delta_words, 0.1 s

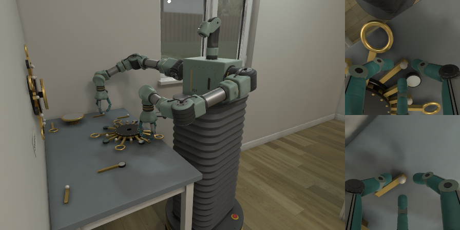R -503 523 1488, 0 100 0, 82 0 -58, 42, tips 0 -29 147, 25 14 146, -25 15 146. L -124 520 1069, 0 100 0, 51 0 -86, 36, tips 0 26 146, 22 -13 146, -22 -13 147. Base. Camera 1404, 0 35 94, 100 -1 0

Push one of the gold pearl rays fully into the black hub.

R right 0 close 1t500500500i500499500m500499500 L left 1 down 12 near 2 close 9t500496500i496502500m505503499 B500500500
